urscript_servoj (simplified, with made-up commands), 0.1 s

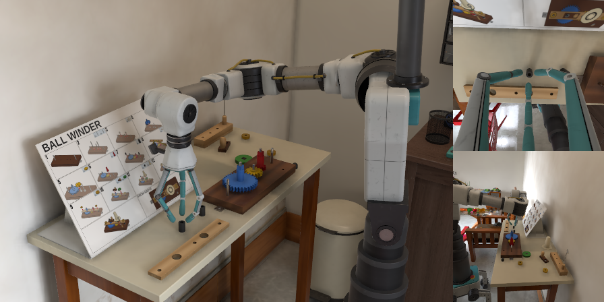R joints 82 19 -80 89 -102 95 25, 513 45 46, 0 0 -100, -73 -68 0, 30, tips 0 -22 200, 18 11 200, -18 11 199. Torso joints 301. Base. Camera 64 1324 869, 23 -88 -43, -97 -25 1
servoj([1.4264, 0.3296, -1.3973, 1.5483, -1.7852, 1.6619, 0.4435])
rq_move(211)
set_thumb([0.000, -0.022, 0.200])
set_index([0.018, 0.011, 0.200])
set_middle([-0.018, 0.011, 0.199])
set_torso([0.301])
set_base([0.000, 0.000, 0.0000])

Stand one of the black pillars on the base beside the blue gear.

servoj([1.4202, 0.3313, -1.4010, 1.5445, -1.7908, 1.6549, 0.4386])
rq_move(212)
set_thumb([0.000, -0.021, 0.200])
set_index([0.019, 0.011, 0.199])
set_base([0.000, 0.000, -0.0002])
